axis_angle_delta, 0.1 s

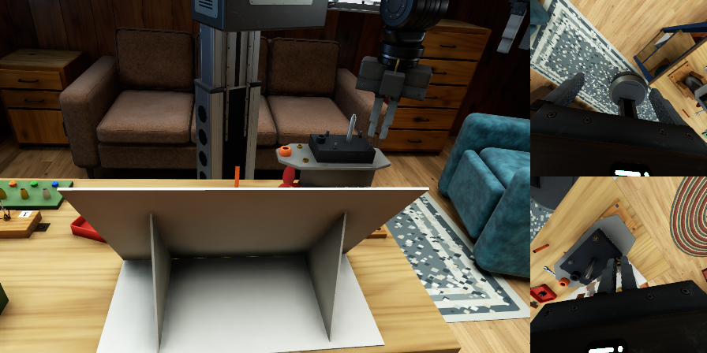R 579 -121 236, 0 0 -100, 84 54 0, 9. L 608 280 368, 0 0 -100, 0 -100 0, 110. Base. Camera 899 -651 484, -64 55 -54, 60 79 8

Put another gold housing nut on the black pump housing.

right position: -0.2 -0.6 -0.7; rotation: -0.01 0.01 1.00 18.8; gripper: 0.0
left position: -0.1 0.0 0.0
base: 0.0 0.0 0.0
